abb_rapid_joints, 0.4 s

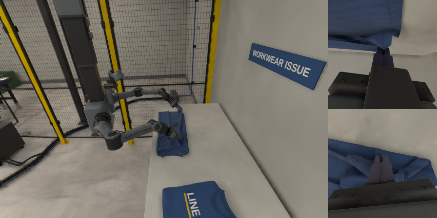R joints 122 69 -121 101 -40 -6 -69, 646 -389 881, 75 15 -65, 19 -98 -2, 5. L joints 87 23 -77 60 -48 -11 -97, 792 91 853, 67 -38 -64, 54 84 7, 5. Torso joints 169. Base. Camera 360 -1347 1713, 15 86 -49, 98 -19 -5
T_ROB_R: MoveAbsJ [122.3,68.7,-121.2,101.2,-40.2,-6.4,-68.6], vmax, fine, tool0;
T_ROB_R: g_MoveTo 4.5;
T_ROB_L: MoveAbsJ [86.5,23.1,-77.1,59.8,-47.6,-11.2,-97.0], vmax, fine, tool0;
T_ROB_L: g_MoveTo 4.6;
Set_torso [169.2];
Set_base [0.0,0.0,0.0];

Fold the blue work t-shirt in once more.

T_ROB_R: MoveAbsJ [122.8,65.5,-120.7,91.7,-42.5,9.6,-79.7], vmax, fine, tool0;
T_ROB_R: g_MoveTo 6.1;
T_ROB_L: MoveAbsJ [90.5,20.3,-80.1,51.2,-51.7,0.4,-108.8], vmax, fine, tool0;
T_ROB_L: g_MoveTo 6.3;
